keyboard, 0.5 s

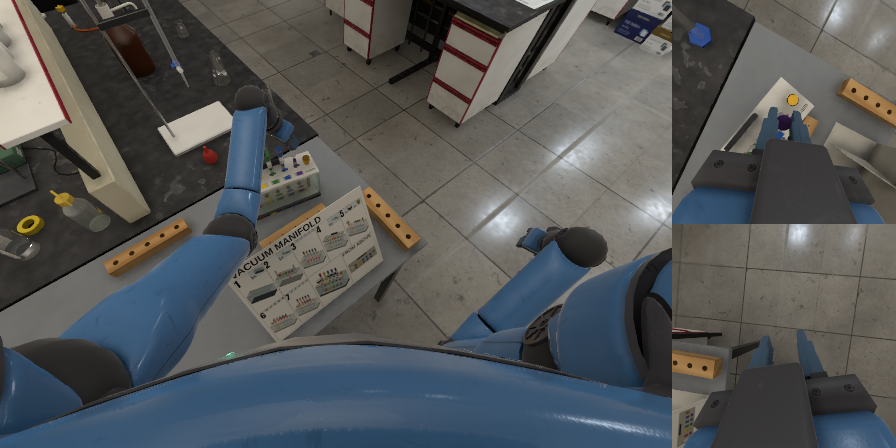R 506 660 295, 28 88 39, 81 0 -58, 36. L -138 625 631, 25 90 36, 82 0 -57, 20. Base. Camera 885, 0 88 48, 100 0 0

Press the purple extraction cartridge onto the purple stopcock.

L> d1 f22 k1 x20
